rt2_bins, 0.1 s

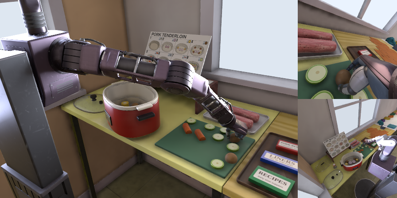R 473 -556 32, 22 17 -96, 52 -86 -3, 24, tips 13 13 104, 12 64 105, 5 37 55, -8 33 50, -18 33 45. Base. Camera -389 -758 628, 73 54 -43, 56 -82 -8

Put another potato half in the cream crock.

0 129 141 139 128 128 141 226 128 129 128 128 128 128 128 128 128 128 128 128 128 128 128 128 128 128
